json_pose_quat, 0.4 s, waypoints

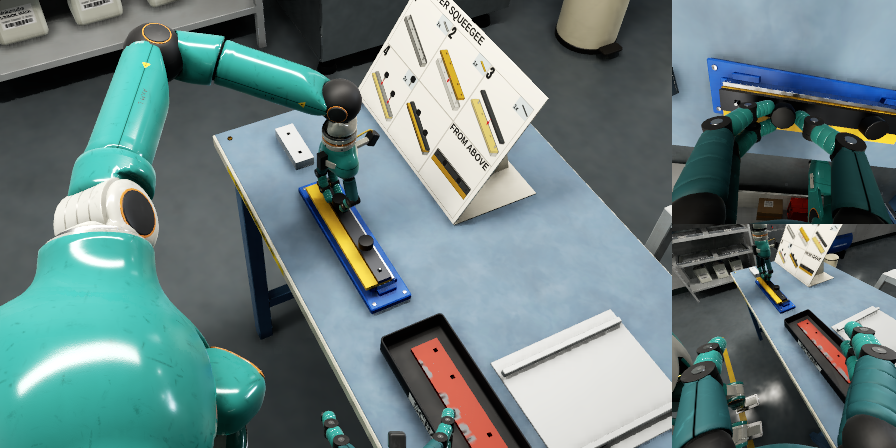R 335 -47 242, 24 86 -45, 96 -26 2, 126, tips 0 -75 146, 12 74 147, -12 74 147. L 392 476 69, -1 -2 -100, 33 -94 2, 18, tips 0 19 146, 12 -18 147, -12 -15 146. Base. Camera 178 -422 1120, 14 62 -77, 98 -22 1
{"right": {"position": [0.335, -0.047, 0.242], "rotation": [0.313, -0.674, -0.521, -0.420], "gripper": 0.126, "thumb": [0.000, -0.075, 0.146], "index": [0.012, 0.074, 0.147], "middle": [-0.012, 0.074, 0.147]}, "left": {"position": [0.392, 0.476, 0.069], "rotation": [0.010, 0.986, 0.168, -0.004], "gripper": 0.018, "thumb": [0.000, 0.019, 0.146], "index": [0.012, -0.018, 0.147], "middle": [-0.012, -0.015, 0.146]}, "base": [0.000, 0.000, 0.000]}

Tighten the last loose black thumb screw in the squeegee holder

{"right": {"position": [0.335, -0.046, 0.243]}, "left": {"position": [0.393, 0.478, 0.069], "rotation": [0.004, 0.954, -0.300, 0.003], "gripper": 0.004, "thumb": [0.000, 0.007, 0.141], "index": [0.012, -0.009, 0.143], "middle": [-0.012, -0.009, 0.144]}}
